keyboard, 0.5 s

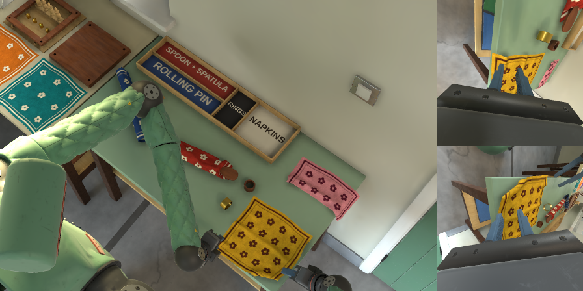R 230 1749 469, -53 73 42, -70 -66 26, 30. L 2 1752 573, 39 79 47, 51 -61 61, 26. Base. Camera 1809, 0 88 47, 100 0 0

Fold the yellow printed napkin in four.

R> d1 r8 w3 i1 q5 l6 z3 L> d7 r9 w6 k3 j3 z5
